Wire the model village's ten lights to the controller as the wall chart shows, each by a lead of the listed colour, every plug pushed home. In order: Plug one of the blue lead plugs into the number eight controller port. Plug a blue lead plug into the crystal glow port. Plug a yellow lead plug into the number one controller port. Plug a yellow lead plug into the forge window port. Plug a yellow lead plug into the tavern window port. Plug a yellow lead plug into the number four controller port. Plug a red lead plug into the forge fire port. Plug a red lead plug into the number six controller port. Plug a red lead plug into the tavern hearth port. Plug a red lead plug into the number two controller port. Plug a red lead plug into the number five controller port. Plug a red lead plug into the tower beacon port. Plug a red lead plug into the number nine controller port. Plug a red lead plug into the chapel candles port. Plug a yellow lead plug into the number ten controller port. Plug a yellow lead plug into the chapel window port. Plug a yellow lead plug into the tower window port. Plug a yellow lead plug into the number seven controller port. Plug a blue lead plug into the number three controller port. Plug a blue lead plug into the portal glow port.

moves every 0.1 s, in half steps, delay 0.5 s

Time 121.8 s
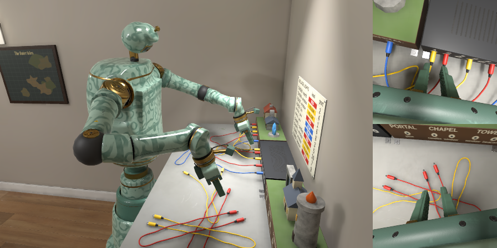C521 R523631425535593507520500402024e435570395 L578639541541591492480500402021e521590606

R525536577503440497500 L472472617503500505500
R517528559501454496500 L472472617501500504500
R511518536501472498500 L472470617501500504500
R505506514501488498500 L473472613501500504500
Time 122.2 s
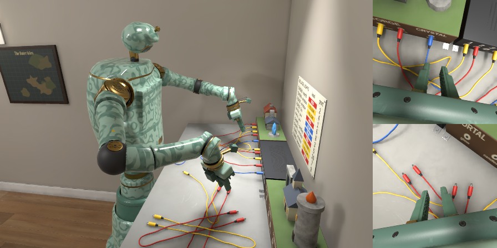C521 R530641446529592527568501427024e447580399 L572633565539592492480499402021e514585629

L477476598501500504500
R498498499 L482480574501500504500
L489488547
L496494522
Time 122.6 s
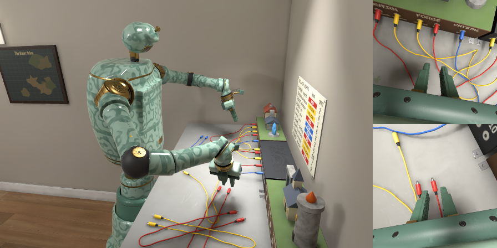C521 R535649461517591539591500460024e460589408 L567627590536593493480500402021e501577648

hold
hold
hold
hold
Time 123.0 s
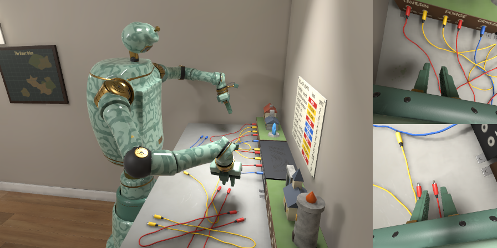C521 R535649462516590539593500462024e461590409 L562622609534594493480500402021e489568659

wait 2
R502498501
hold
R499500502
hold
R498510501
R499530504
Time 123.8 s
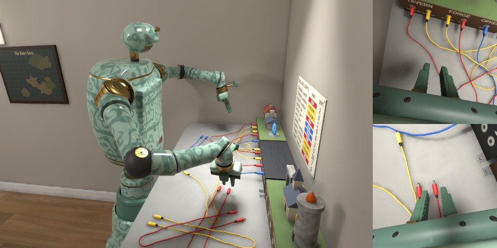C521 R535649462516591539593500462024e461590409 L562622610533594493480500402021e487566660

R500544506499502502500
R498542506
R499534504
R498524501
R500514500
